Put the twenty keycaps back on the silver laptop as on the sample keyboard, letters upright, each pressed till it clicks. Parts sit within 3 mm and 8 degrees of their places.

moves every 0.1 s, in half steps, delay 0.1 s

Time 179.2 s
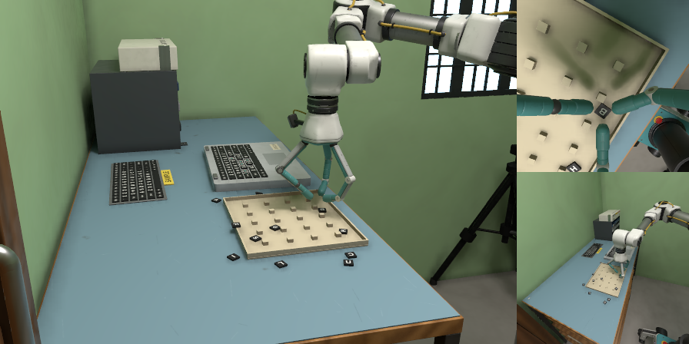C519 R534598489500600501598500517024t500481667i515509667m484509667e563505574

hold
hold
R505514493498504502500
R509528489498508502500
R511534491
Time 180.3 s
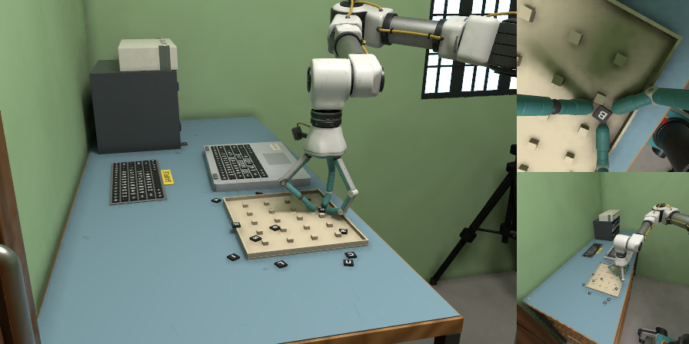C519 R535604488500600500599500515024t500482667i515509667m484509667e562509573

Rt500505500m504498500
Rt500505500i496498500m504498500
Rt500505500i500500501m500501500
Rt500501499i498499499m502499499
Rt500502497i494497496m506497496
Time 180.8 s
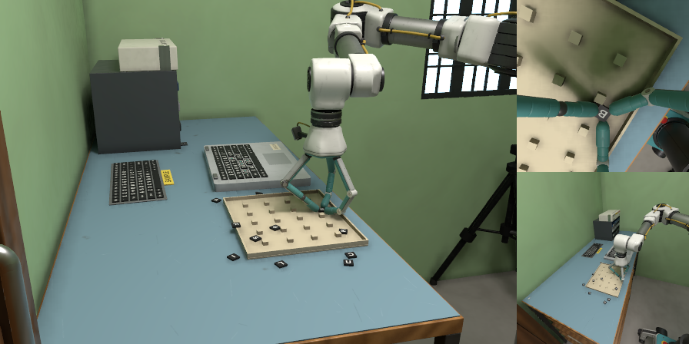C519 R535603488499600499599501515015t500488668i513508668m487508668e562509573

Rt500501498i495497497m505497497
Rm504498498
Ri496498498
hold
hold
R502486498
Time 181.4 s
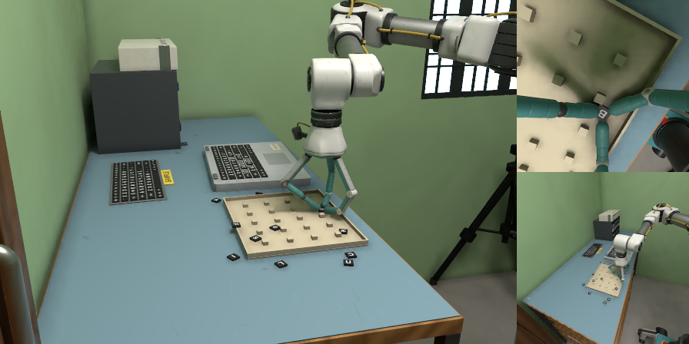C519 R535603488500600499599501515014t500489666i513507667m487507667e562509573

R500474502500504500500
R486460525500516500500
R471456557500532500500t500502499
R450458593500552500500e552492561
R439464616500568500500e558498565
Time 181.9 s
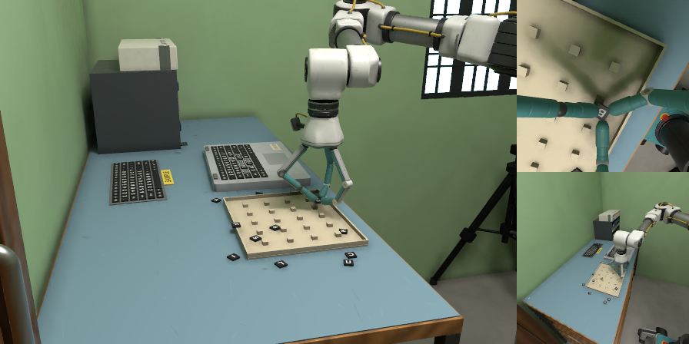C519 R533598492499600499600501507013t500488666i512507667m488507667e565507577

R430474631502576500500e560504565
R430486635502580498500m504498498e556512557
R428494637502580500500i496498498e546512544
R428498635502580500500e540512536
R428498635502578500500e533512529
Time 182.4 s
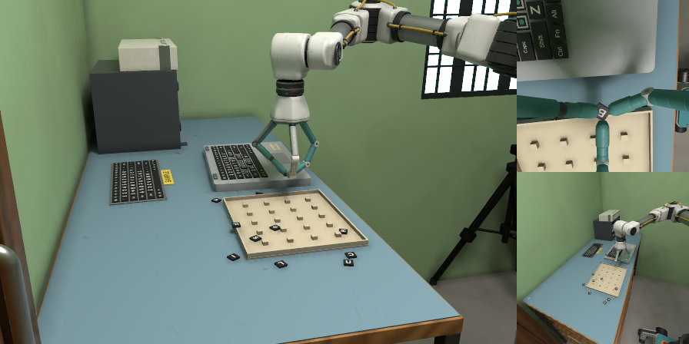C519 R518594519500600499589500454013t500488666i512507667m488507667e576508589

R428498635502578500500e524508520
R426496635502578500500
R430496631502576502500
R444508608502564502500
R457516580502548502500
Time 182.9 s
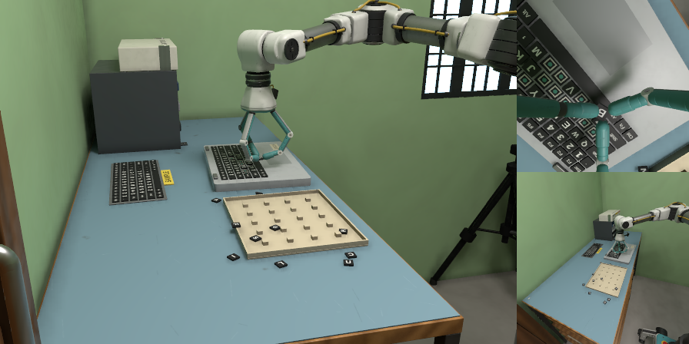C519 R502594549501600499548499412013t500488666i512506667m488506667e581509594

R476514544502528502500
hold
hold
hold
hold
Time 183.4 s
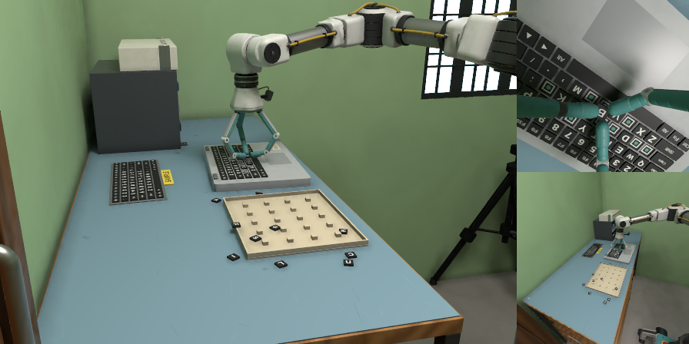C519 R496596560500600500527500404013t500488666i512506667m488506667e581511594

hold
hold
R504496498t500503498m503497498
hold
hold
R504504496500506500500
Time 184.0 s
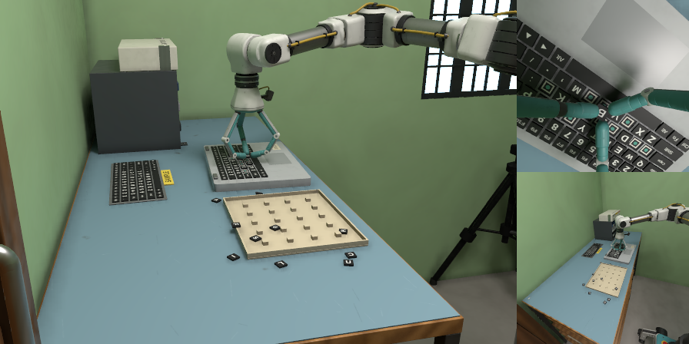C519 R496596560500600500528500404013t500488666i512507667m488506667e581511594

R505512493498512500500
R505516493498512500500
R506512497t500502499i497498499m503498499
Rt500501500i499499500m501499500
Rt500499500i501500500m499500500
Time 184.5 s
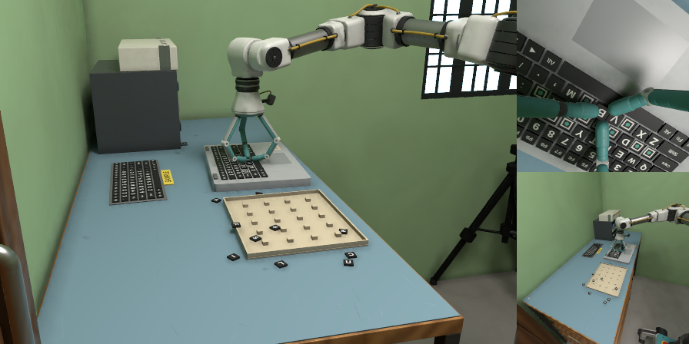C519 R496599559500600499522499402013t500488666i512506668m488506667e581512594

Rt500499500i501501500m499501500
Rt500498500i502502500m498501500
Rt500497500m498501500
Rm499501500
hold
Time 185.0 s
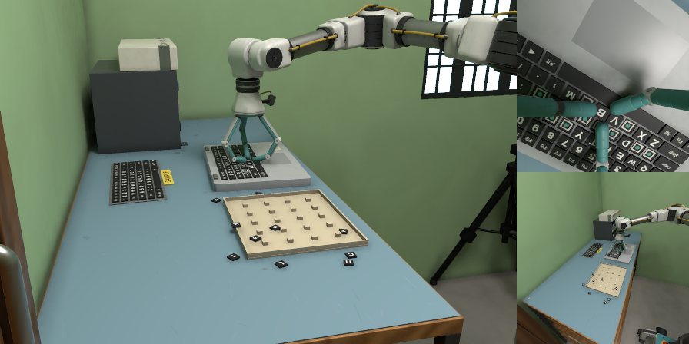C519 R497599559500600499522499402019t500485666i514508667m486507667e582512594

R502496498
R502490500
R502484504
R502484504t500499501
hold
Rt500499501
hold
